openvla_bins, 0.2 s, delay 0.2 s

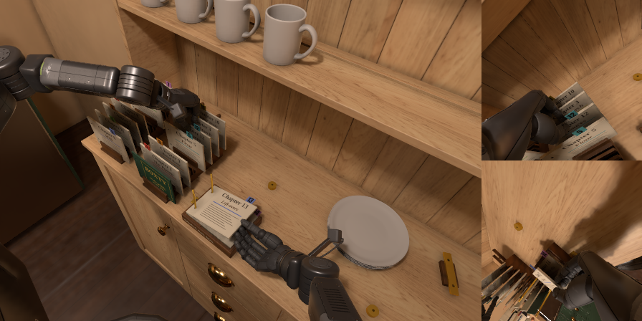R 13 157 721, -73 -57 38, 3 53 85, 8, tips 15 32 125, 21 55 126, 4 55 125, -13 53 122, -28 53 110. L -138 -97 833, 2 60 80, -63 63 -45, 0, tips 15 -39 124, 16 -54 126, 7 -45 63, -10 -42 56, -22 -41 52. Base. Camera 726, 3 -65 -76

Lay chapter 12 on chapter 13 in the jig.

133 118 109 147 142 121 53 128 129 129 128 128 128 128 129 129 127 131 128 128 127 128 128 128 128 128 128 128 0 128 128 128 128 128 128 128 128 128 128 128 128 128 128 128 128 128 128
